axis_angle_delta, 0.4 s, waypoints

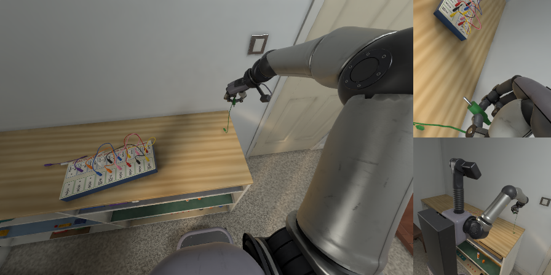R 573 -189 312, 26 -15 -96, 33 94 -6, 1, tips 15 29 89, 16 47 91, 6 38 53, -8 36 47. Base. Head -8 52. Camera 125 -13 673, 61 -8 -79, -14 -99 0

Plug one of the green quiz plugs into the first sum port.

position: 4.8 1.4 7.5; rotation: 0.01 -0.87 -0.50 9.8; gripper: 0.0; thumb: 0.2 1.5 -0.8; index: 0.3 -1.5 -1.0; middle: 0.0 0.0 0.0; ring: 0.0 0.0 0.0
base: 0.0 0.0 0.0
